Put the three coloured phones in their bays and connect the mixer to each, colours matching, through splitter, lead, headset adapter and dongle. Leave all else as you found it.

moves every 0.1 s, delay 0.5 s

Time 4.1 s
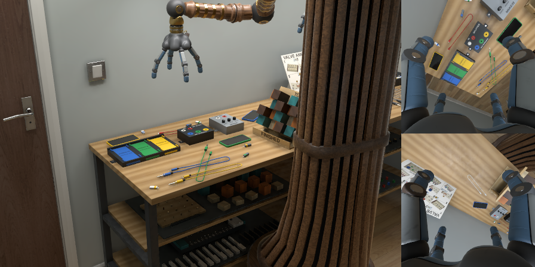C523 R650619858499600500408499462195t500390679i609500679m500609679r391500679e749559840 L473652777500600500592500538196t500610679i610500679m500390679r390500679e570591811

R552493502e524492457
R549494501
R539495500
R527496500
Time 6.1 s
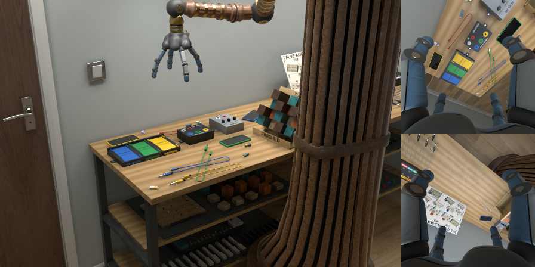C523 R702613859500600500408500462195t500390679i609500679m500609679r391500679e781552792 L473652776500600500592500538196t500610679i610500679m500390679r390500679e570591811

B461527534
B455530539
B455530539
B460527535
R503503506 B469521528
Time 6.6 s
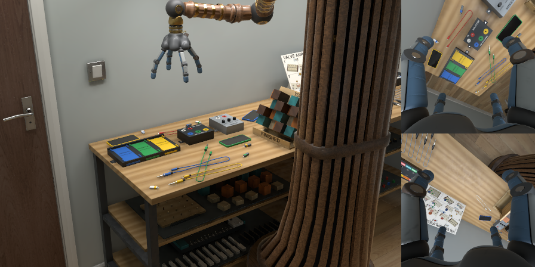C523 R699614859500600499408499460195t500390679i609500679m500609679r391500679e779552791 L472652770500600499592501540196t500610679i610500679m500390679r390500679e567592806

B480513518
B493505508
hold
hold
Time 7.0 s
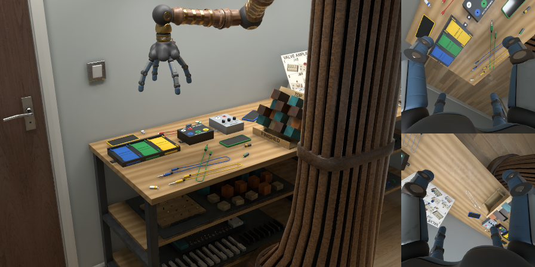C523 R677612840500600500414500449195t500390679i609500679m500609679r391500679e765552785 L461652727500600500586500551196t500610679i610500679m500390679r390500679e552592776

L500500499
hold
hold
hold
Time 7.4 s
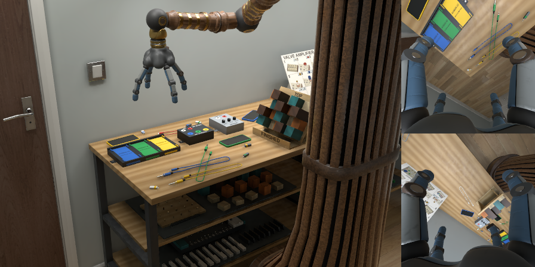C523 R668613833500600500417500445195t500390679i609500679m500609679r391500679e758553783 L459652706500600501583499555196t500610679i610500679m500390679r390500679e547591760

hold
hold
hold
hold
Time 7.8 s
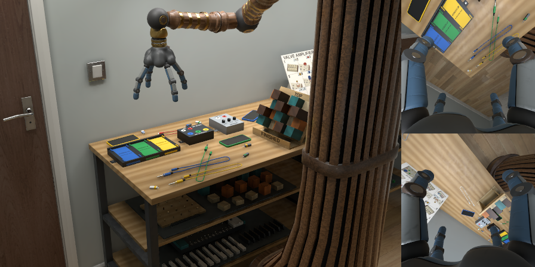C523 R668614835500600500417500445195t500390679i609500679m500609679r391500679e758552783 L459652709500600500583500555196t500610679i610500679m500390679r390500679e547592761

hold
L499499496
L498499496500501500500
L498498496499502501500
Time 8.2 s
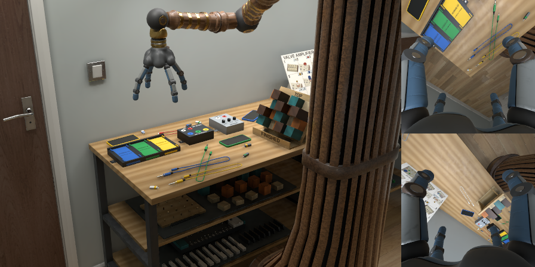C523 R668613834500600500417500445195t500390679i609500679m500609679r391500679e758552783 L459652707500600500583500555196t500610679i610500679m500390679r390500679e547591761

L498497497499503501500
L498496497499504501500
L497496496499504502500
L496496495499505502500
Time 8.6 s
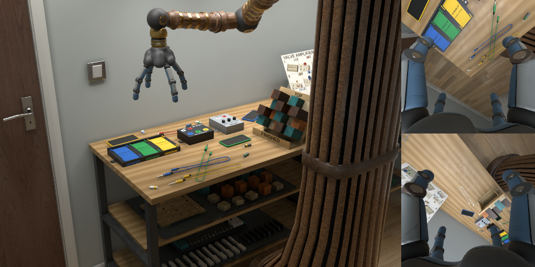C523 R668613834500600500417500445195t500390679i609500679m500609679r391500679e758552783 L459652708500600500583500555196t500610679i610500679m500390679r390500679e547591761

L495495495498506502500
L495494495498506502500
L495494495498507502500e502509495
L495493495498507502500e502510494
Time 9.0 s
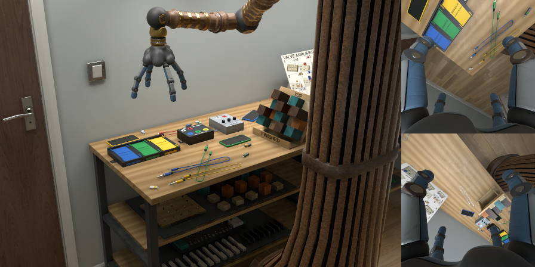C523 R668613834500600500417500445195t500390679i609500679m500609679r391500679e758552783 L458650707499600498586502552196t500610679i610500679m500390679r390500679e547592760

L494492494497508503500
L494491495497509503500
L494491495497510503500
L494490494496510503500
